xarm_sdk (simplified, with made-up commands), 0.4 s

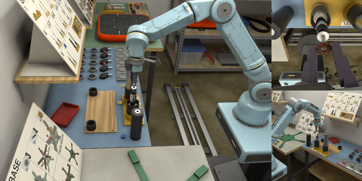R 621 -44 232, 1 -1 -100, 22 -97 1, 22. Camera 740 858 848, -11 -80 -59, -99 10 6
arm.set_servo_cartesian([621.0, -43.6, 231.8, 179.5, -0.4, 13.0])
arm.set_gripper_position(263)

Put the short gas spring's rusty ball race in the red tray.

arm.set_servo_cartesian([681.3, -39.8, 237.9, 172.0, -3.2, 33.6])
arm.set_gripper_position(196)
